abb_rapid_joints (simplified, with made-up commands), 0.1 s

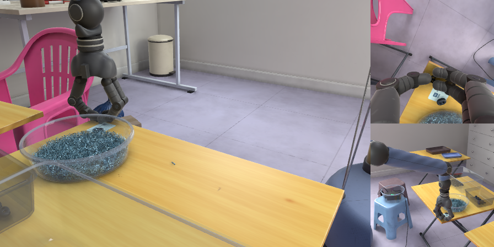R joints 94 72 -116 84 -69 3 -11, 676 -728 553, 0 0 -100, -40 92 0, 2, tips 0 -14 159, 15 10 159, -15 12 160. Torso joints 463. Camera 1176 -109 877, -75 -53 -40, -57 82 -1
MoveAbsJ [94.5,72.2,-115.6,84.2,-68.6,3.2,-11.2], v10, fine, tool0;
g_MoveTo 1.9;
Set_thumb [0.0,-13.5,158.6];
Set_index [15.2,9.8,159.2];
Set_middle [-15.2,11.9,159.9];
Set_torso [463.3];

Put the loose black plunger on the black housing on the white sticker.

MoveAbsJ [93.6,72.3,-114.4,84.1,-69.0,3.0,-3.0], v50, fine, tool0;
g_MoveTo 0.0;
Set_thumb [0.0,-12.8,158.1];
Set_index [15.2,10.4,159.1];
Set_middle [-15.2,9.9,159.0];
